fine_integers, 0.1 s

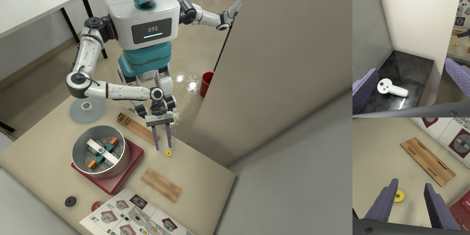R 613 -155 852, 72 -17 -67, -22 -97 1, 50. L 393 392 1137, 72 -46 -52, -50 -86 6, 128. Base. Camera 854 -280 1627, -40 29 -87, 45 89 8
61275,-15462,85206,27688,-3083,12258,5040,39348,39191,113747,24255,-6142,13388,12800,0,0,0

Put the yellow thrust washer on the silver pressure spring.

61700,-13484,82206,27898,-2492,12354,5040,39344,39204,113707,24248,-6144,13388,12800,-8,0,2
